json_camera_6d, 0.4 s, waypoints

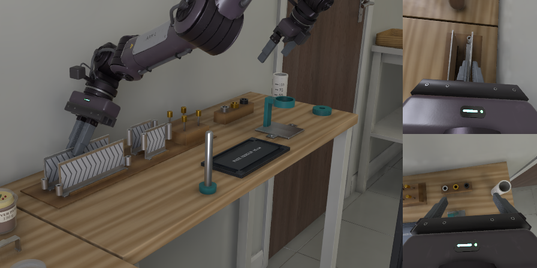R 205 -223 1544, -46 63 62, 64 -25 73, 110. L -267 34 1165, -37 92 -16, -80 -22 56, 11. Base. Camera 503, 2 -94 -34
{"right": {"position": [0.205, -0.223, 1.544], "rotation": [-0.616, -0.733, 0.290, 0.639, -0.250, 0.727], "gripper": 0.110}, "left": {"position": [-0.267, 0.034, 1.165], "rotation": [-0.479, -0.330, -0.814, -0.798, -0.222, 0.560], "gripper": 0.011}, "base": [0.000, 0.000, 0.000]}

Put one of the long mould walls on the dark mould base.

{"right": {"position": [0.205, -0.223, 1.544], "rotation": [-0.616, -0.733, 0.289, 0.639, -0.250, 0.727], "gripper": 0.110}, "left": {"position": [-0.268, 0.028, 1.163], "rotation": [-0.479, -0.328, -0.814, -0.799, -0.223, 0.559], "gripper": 0.000}, "base": [0.000, 0.000, 0.000]}
